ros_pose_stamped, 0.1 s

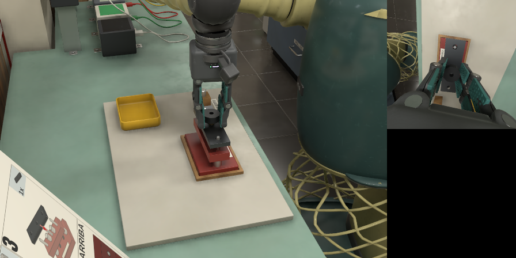R 447 293 117, 0 0 -100, 100 7 0, 30. Camera 491 1051 623, -1 -81 -58, -100 1 0
pose: {position: {x: 0.4468, y: 0.2926, z: 0.1168}, orientation: {x: 0.681, y: 0.732, z: -0.001, w: 0.000}}
gripper: {position: 0.0296}

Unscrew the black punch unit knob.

pose: {position: {x: 0.4470, y: 0.2926, z: 0.1167}, orientation: {x: 0.626, y: 0.780, z: -0.001, w: 0.000}}
gripper: {position: 0.0203}
